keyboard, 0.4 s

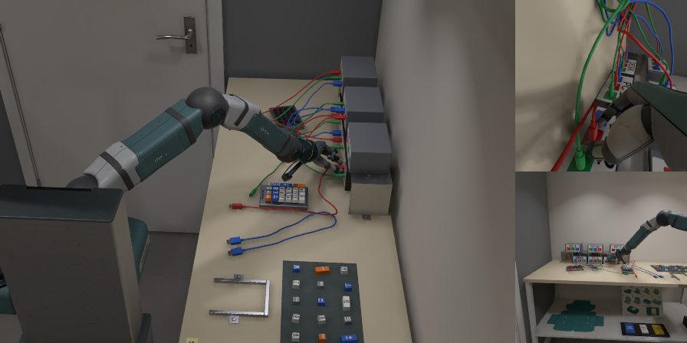R 249 1147 1558, 80 60 -4, 6 -1 100, 14, tips 15 27 124, 15 67 126, 7 43 73. Base. Camera 1184, 0 60 80, 100 0 0

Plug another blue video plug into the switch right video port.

> a10 r14
